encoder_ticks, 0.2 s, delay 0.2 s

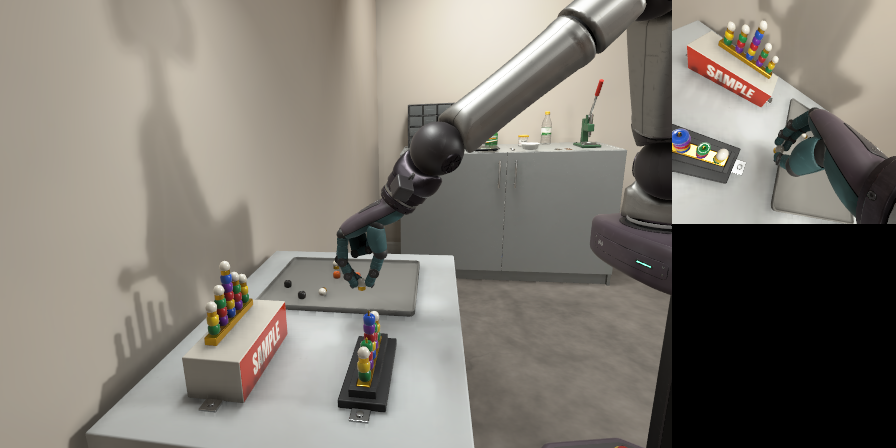R joints -36 38 -28 94 -17 23 55, 628 90 89, 0 -1 -100, 91 -41 0, 8, tips 15 36 124, 24 59 126, 7 58 125, -10 41 59, -22 40 53. Torso joints 634. Base. Camera 691 768 365, -3 -96 -26, -100 5 -5
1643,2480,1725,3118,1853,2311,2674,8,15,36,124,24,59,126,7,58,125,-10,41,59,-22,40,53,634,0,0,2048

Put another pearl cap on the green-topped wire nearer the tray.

1595,2482,1778,3067,1848,2339,2639,0,15,42,123,23,55,124,6,56,125,-10,40,60,-21,40,53,634,0,0,2048
